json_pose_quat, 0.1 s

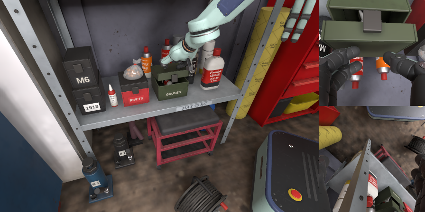R 409 -189 341, 0 0 -100, 0 100 0, 152, tips 0 -92 177, 15 90 178, -15 90 178. L 815 -15 179, 55 -42 -73, 61 80 0, 40, tips 0 32 176, 15 -31 178, -15 -31 178. Camera 527 628 523, 37 -66 -65, -88 -48 -1
{"right": {"position": [0.409, -0.189, 0.341], "rotation": [0.000, 0.000, -1.000, 0.000], "gripper": 0.152, "thumb": [0.000, -0.092, 0.177], "index": [0.015, 0.090, 0.178], "middle": [-0.015, 0.090, 0.178]}, "left": {"position": [0.815, -0.015, 0.179], "rotation": [0.349, 0.297, 0.881, -0.119], "gripper": 0.040, "thumb": [0.000, 0.032, 0.176], "index": [0.015, -0.031, 0.178], "middle": [-0.015, -0.031, 0.178]}}

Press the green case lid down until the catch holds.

{"left": {"position": [0.810, -0.011, 0.167], "rotation": [0.331, 0.300, 0.888, -0.112], "middle": [-0.015, -0.030, 0.178]}}
